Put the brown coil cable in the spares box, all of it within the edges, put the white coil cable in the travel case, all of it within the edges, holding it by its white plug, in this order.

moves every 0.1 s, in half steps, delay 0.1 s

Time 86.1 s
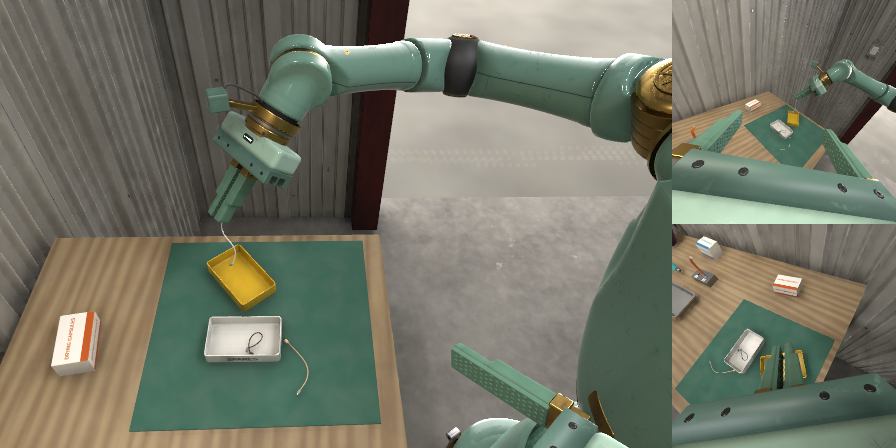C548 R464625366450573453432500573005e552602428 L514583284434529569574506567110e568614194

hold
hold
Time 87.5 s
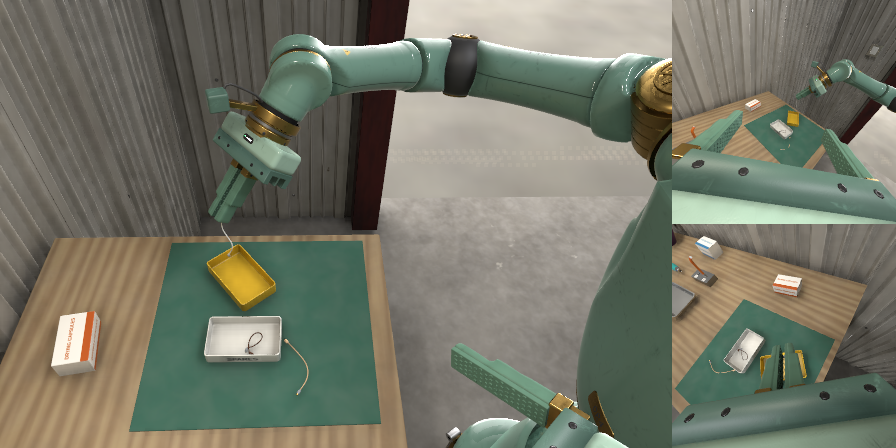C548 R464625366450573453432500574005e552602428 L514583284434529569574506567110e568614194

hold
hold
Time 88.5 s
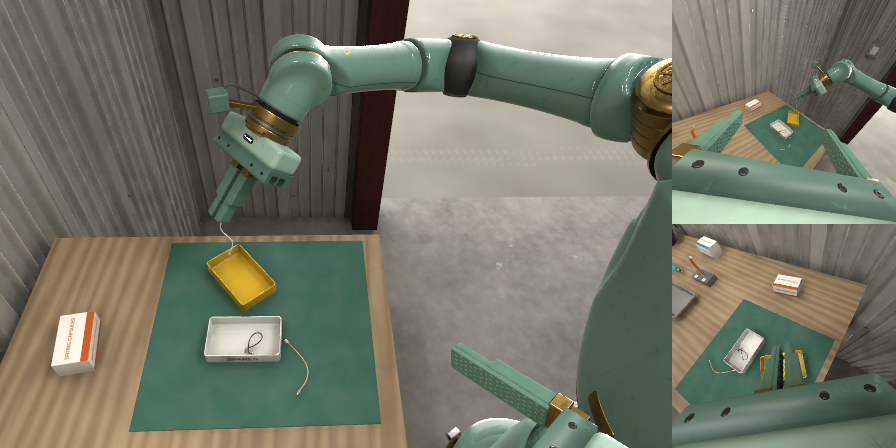C548 R464625366450573453432500574005e552602428 L514583284434529569574506567110e568614194

hold
hold
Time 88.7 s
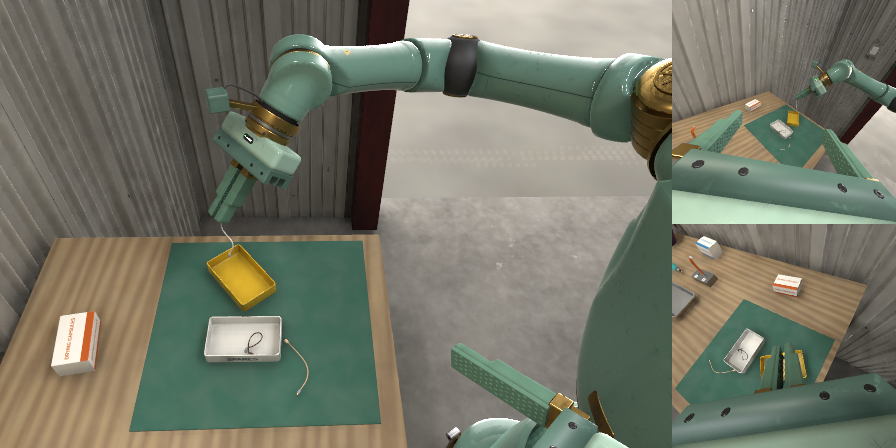C548 R464625366450573453432500574005e552602428 L514583284434529569574506567110e568614194

hold
hold
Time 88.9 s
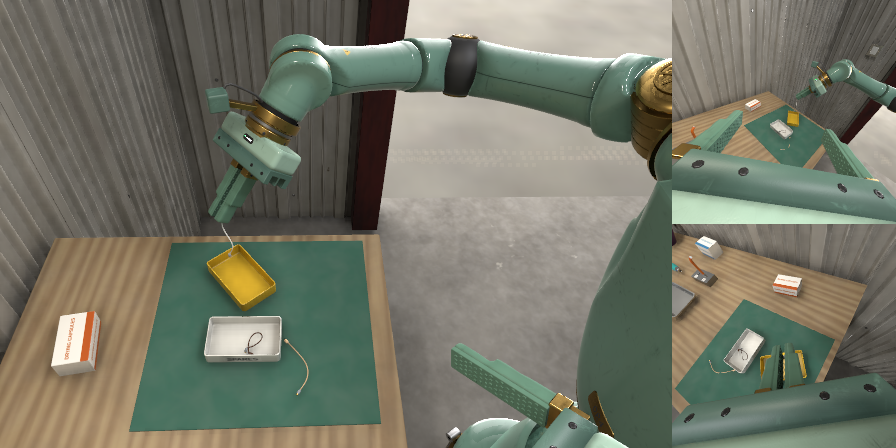C548 R464625366450573453432500574005e552602428 L514583284434529569574506567110e568614194

hold
hold
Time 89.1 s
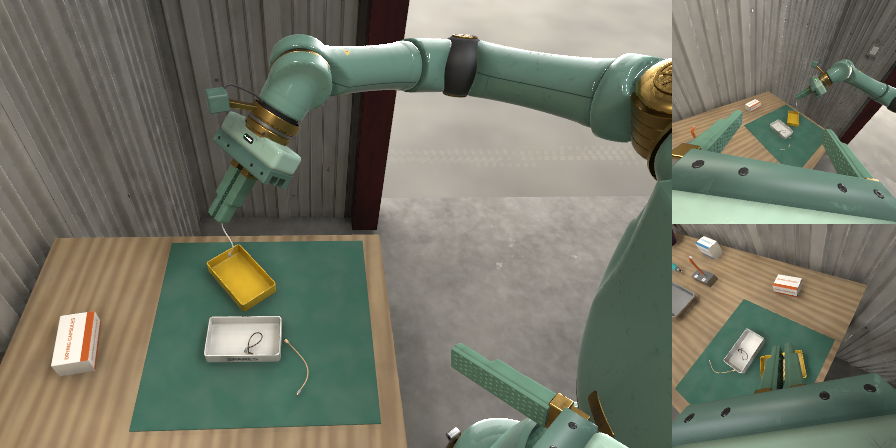C548 R464625366450573453432500574005e552602428 L514583284434529569574506567110e568614194

hold
hold
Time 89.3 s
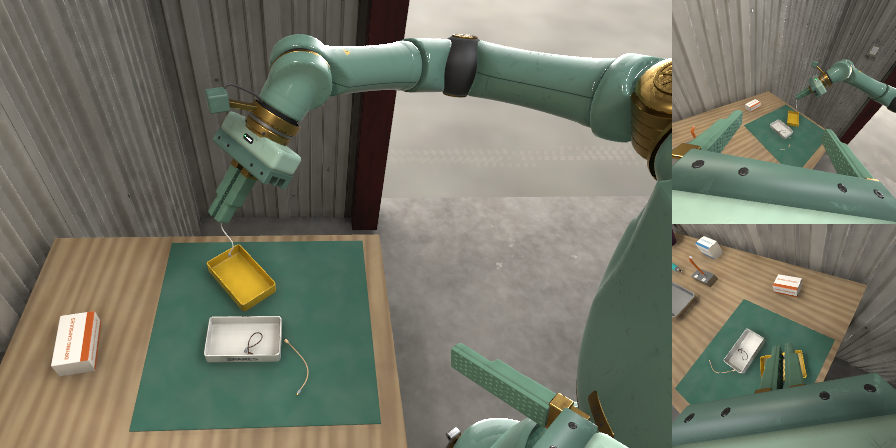C548 R464625366450573453432500574005e552602428 L514583284434529569574506567110e568614194

hold
hold
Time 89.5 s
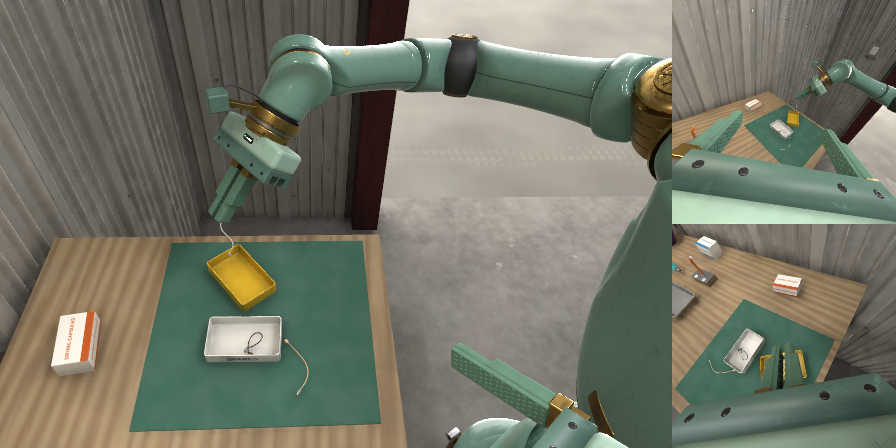C548 R464625366450573453432500574005e552602428 L514583284434529569574506567110e568614194

hold
hold
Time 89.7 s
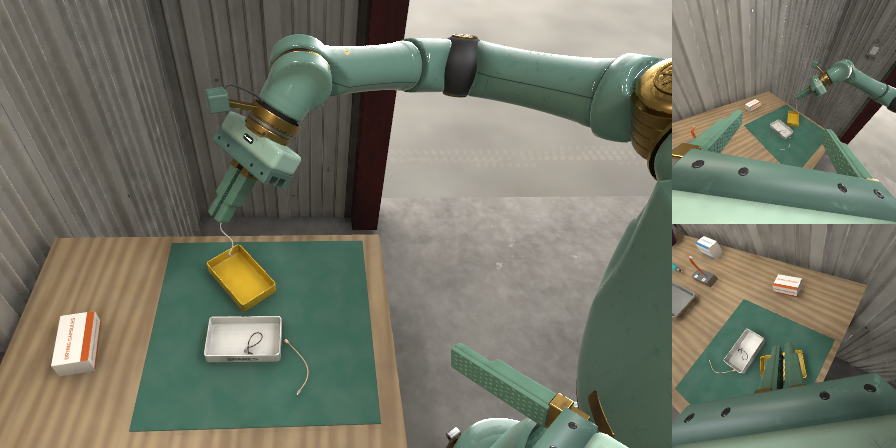C548 R464625366450573453432500574005e552602428 L514583284434529569574506567110e568614194

R502510499
R502522499
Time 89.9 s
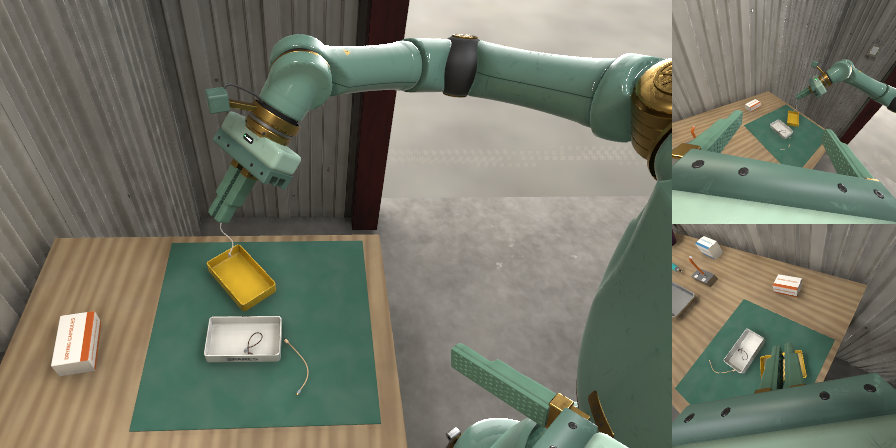C548 R464625366450573453432500574005e552602428 L514583284434529569574506567110e568614194

R502538499
R503550497
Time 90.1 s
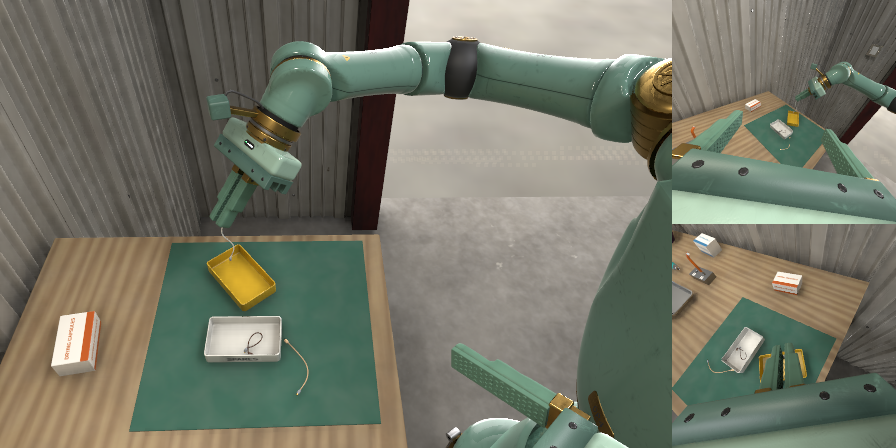C548 R464627366450573453432500573005e552603428 L514583284434529569574506567110e568614194

R512554488
R521550478
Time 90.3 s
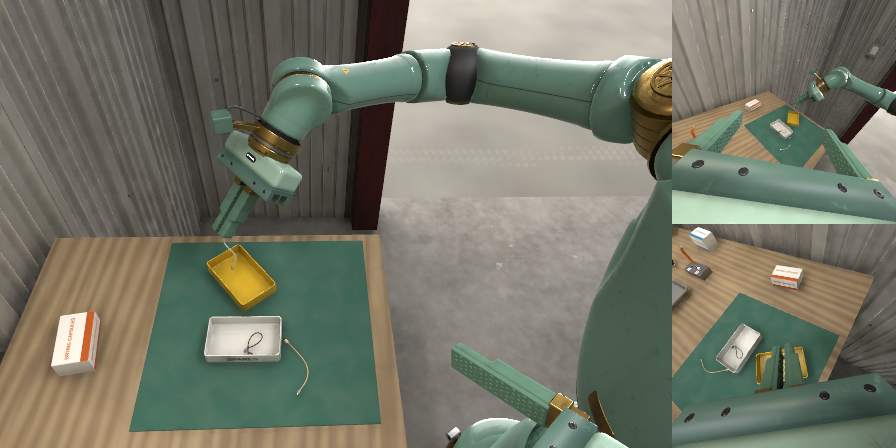C548 R465634366450573454432500573005e553605428 L514583284434529569574506567110e568614194

R525546472
R526544471
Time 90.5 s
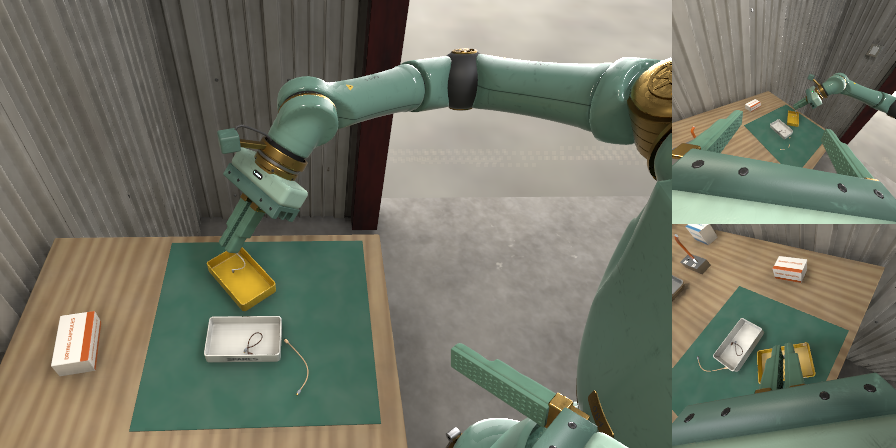C548 R467639363450573454432500574005e554608428 L514583284434529569574506567110e568614194

R524544474
R520542480
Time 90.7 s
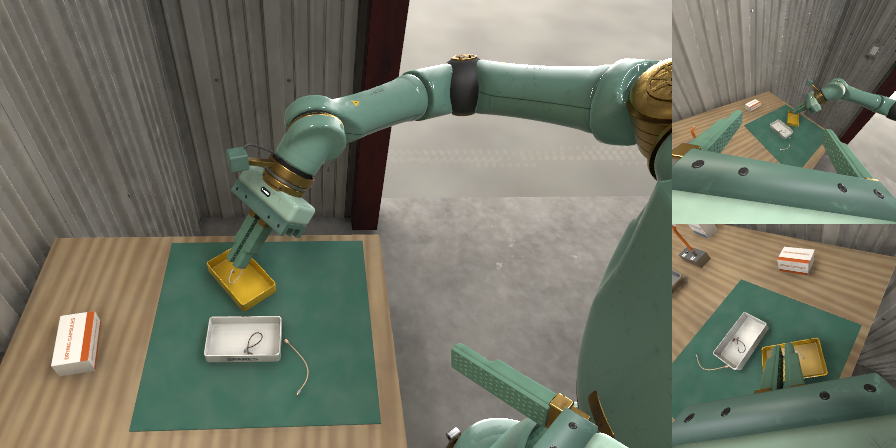C548 R469644360450573454432500574005e555610427 L514583284434529569574506567110e568614194

R511540486
R506536493
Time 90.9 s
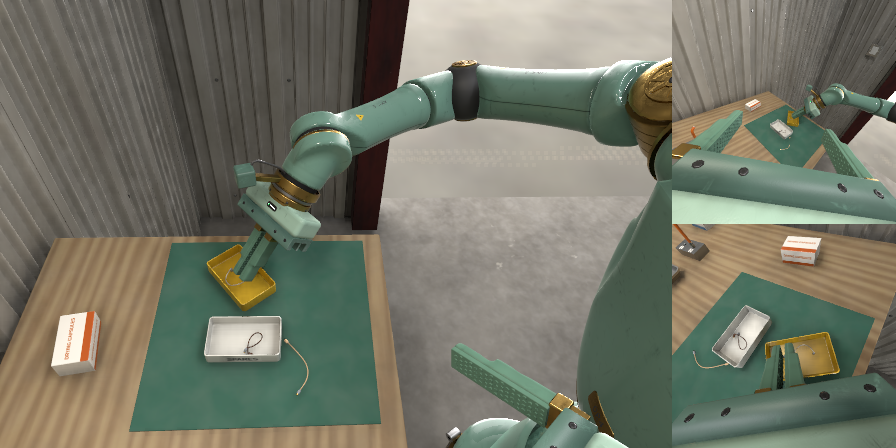C548 R471648358450573454432500574005e556613427 L514583284434529569574506567110e568614194

R503526497
R502516499500500500510
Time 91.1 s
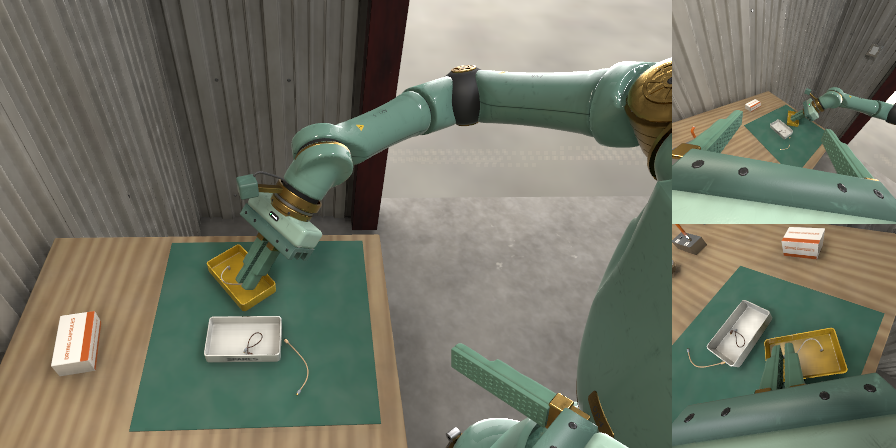C548 R471652358450573454432500574005e557614426 L514583284434529569574506567110e568614194

R501508502500500500506
R501502502
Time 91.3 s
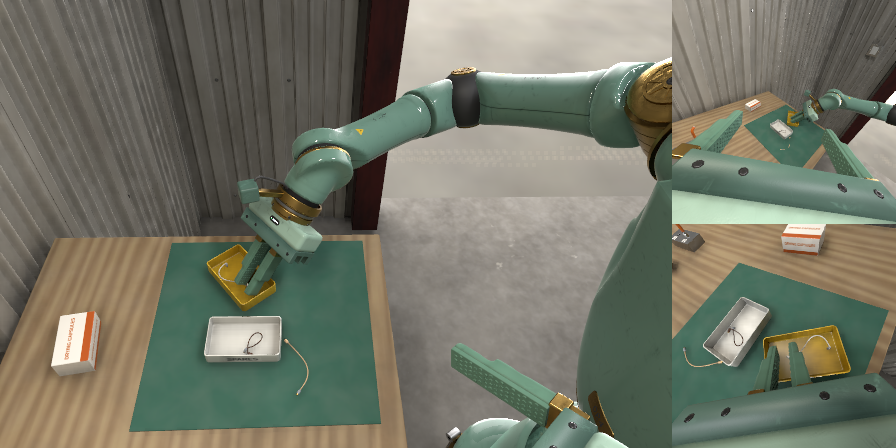C548 R471654358450573454432500573015e557615426 L514583284434529569574506567110e568614194

hold
hold
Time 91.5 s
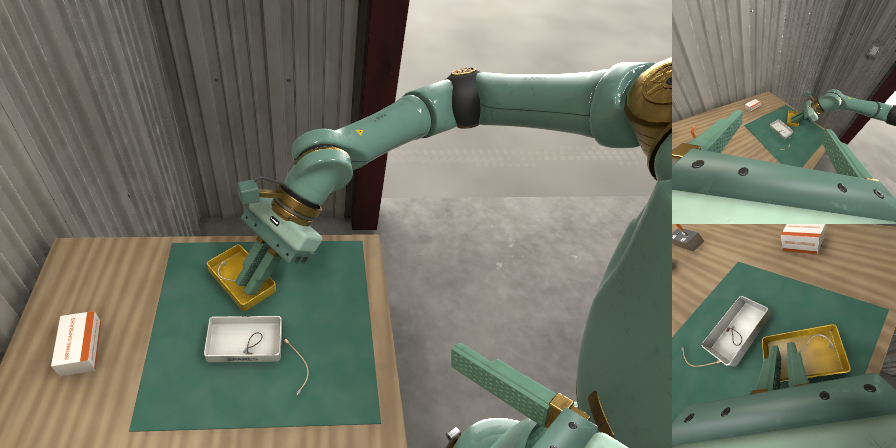C548 R471654358450573454432500573011e557615426 L514583284434529569574506567110e568614194

hold
hold
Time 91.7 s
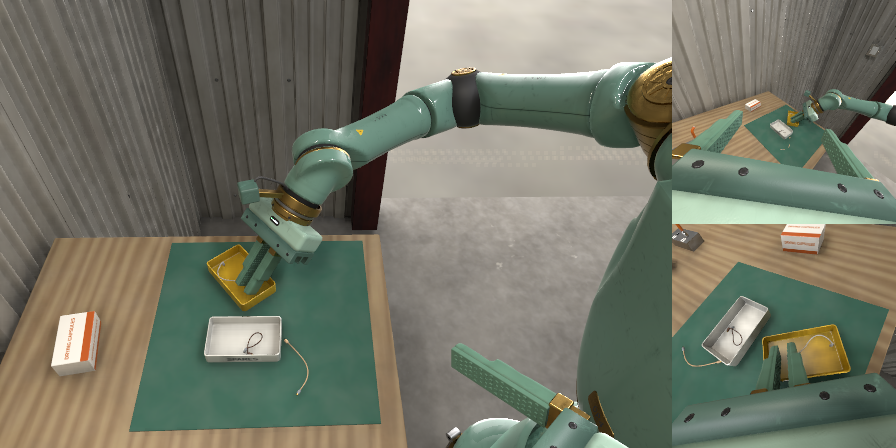C548 R471654358450573454432500573011e557615426 L514583284434529569574506567110e568614194

hold
R503490501
